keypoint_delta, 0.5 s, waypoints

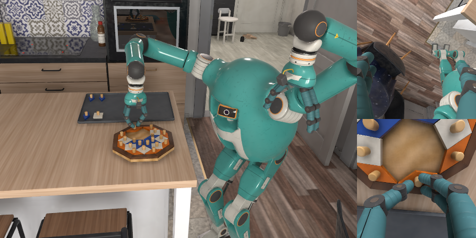R -161 652 1141, -5 100 -3, -94 -5 -34, 8, tips 0 -13 146, 12 11 147, -12 14 147. L 312 381 738, 0 100 0, -58 0 81, 126, tips 0 75 145, 12 -74 147, -12 -74 147. Base. Camera 702, 2 48 88, 100 -3 0

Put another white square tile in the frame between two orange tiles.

R466469523513501505486499495t500493499i500508499m500507499 L500500500 B500500500
